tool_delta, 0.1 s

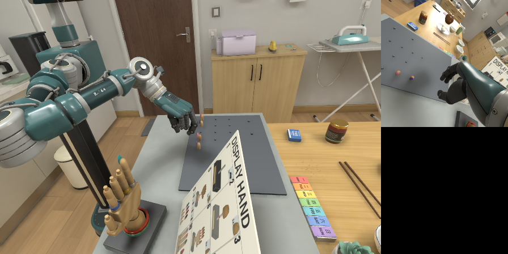R -54 358 525, 2 100 -1, 96 -3 -28, 26, tips 14 26 124, 24 67 125, 6 67 125, -10 40 66, -22 39 60. Base. Camera 513, -5 55 83, 100 9 0

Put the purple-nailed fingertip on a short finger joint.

R544509526502500494501t500500500i500500500m500500500r500500500l501500499 B500500500
